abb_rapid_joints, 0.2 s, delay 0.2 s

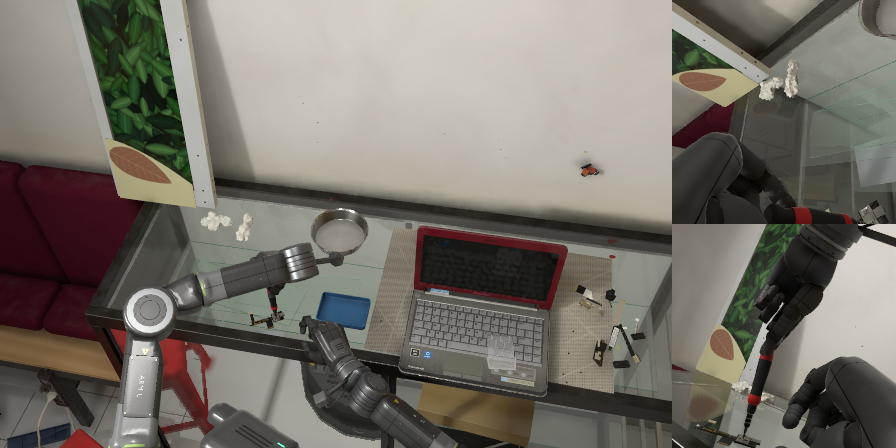R joints 45 31 -61 109 2 -22 72, 497 61 46, 38 72 -57, 62 26 74, 6, tips 17 32 106, 18 62 107, 7 44 75, -10 40 66, -21 39 60. L joints 114 13 -111 73 78 -99 83, 561 147 125, -18 26 -95, -81 -58 -1, 3, tips 15 -34 124, 17 -59 125, 7 -45 63, -10 -43 56, -22 -41 51. Torso joints 377. Camera -336 -265 1422, 64 18 -75, 21 -98 -5
T_ROB_R: MoveAbsJ [45.3,31.1,-61.2,109.3,1.7,-21.5,71.6], vmax, fine, tool0;
T_ROB_R: g_MoveTo 6.2;
T_ROB_R: Set_thumb [17.3,31.7,106.4];
T_ROB_R: Set_index [18.1,62.1,107.4];
T_ROB_R: Set_middle [6.5,43.6,74.6];
T_ROB_R: Set_ring [-9.6,40.5,65.8];
T_ROB_R: Set_little [-21.5,39.0,59.6];
T_ROB_L: MoveAbsJ [114.0,13.4,-111.1,73.5,78.5,-98.8,82.8], vmax, fine, tool0;
T_ROB_L: g_MoveTo 2.6;
T_ROB_L: Set_thumb [15.2,-34.3,123.7];
T_ROB_L: Set_index [16.6,-58.8,125.1];
T_ROB_L: Set_middle [6.9,-44.8,63.3];
T_ROB_L: Set_ring [-9.9,-43.1,56.5];
T_ROB_L: Set_little [-22.1,-41.5,51.2];
Set_torso [376.7];

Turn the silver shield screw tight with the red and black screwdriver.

T_ROB_R: MoveAbsJ [45.3,31.1,-61.3,109.2,1.7,-21.5,71.6], vmax, fine, tool0;
T_ROB_R: g_MoveTo 6.0;
T_ROB_R: Set_thumb [17.3,31.5,106.4];
T_ROB_R: Set_index [18.1,62.2,107.4];
T_ROB_R: Set_middle [6.5,43.6,74.7];
T_ROB_R: Set_ring [-9.6,40.5,65.9];
T_ROB_R: Set_little [-20.8,39.0,58.8];
T_ROB_L: MoveAbsJ [115.6,25.0,-109.2,89.7,71.8,-81.1,62.2], vmax, fine, tool0;
T_ROB_L: g_MoveTo 0.0;
T_ROB_L: Set_thumb [16.7,-47.3,119.8];
T_ROB_L: Set_index [18.6,-45.3,120.4];
T_ROB_L: Set_middle [6.9,-44.8,63.1];
T_ROB_L: Set_ring [-10.0,-43.0,56.8];
T_ROB_L: Set_little [-21.5,-41.5,51.5];
